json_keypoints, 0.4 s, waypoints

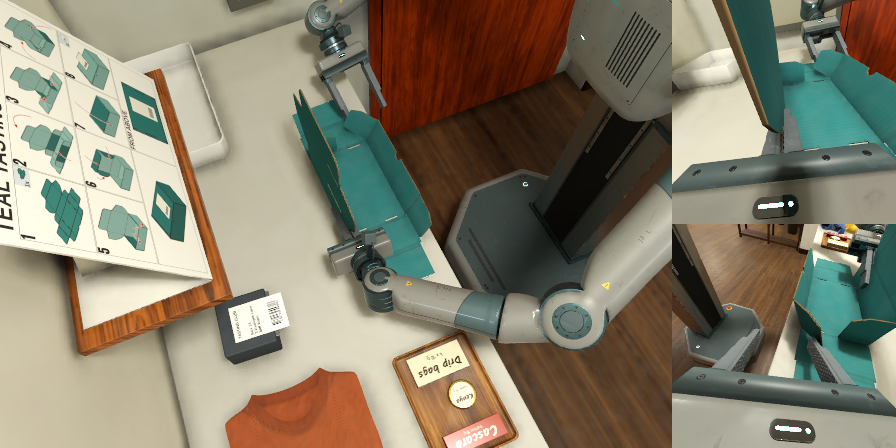R 485 -316 833, -14 80 -59, 98 17 0, 89. L 664 -58 845, 1 -93 -36, -100 -1 -1, 3. Base. Camera 805 488 1887, -11 -45 -89, -93 36 -7
{"right": {"points": [501.8, -411.0, 903.5, 431.2, -325.0, 832.6, 539.0, -306.1, 832.7]}, "left": {"points": [661.9, 53.7, 887.4, 652.3, -58.5, 844.5, 674.8, -58.2, 844.7]}, "base": [0.0, 0.0, 0.000]}

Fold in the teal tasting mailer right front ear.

{"right": {"points": [509.1, -352.3, 908.4, 448.8, -255.7, 841.7, 558.3, -249.3, 842.2]}, "left": {"points": [661.1, 53.9, 883.2, 652.0, -58.7, 841.7, 672.0, -58.6, 841.7]}}
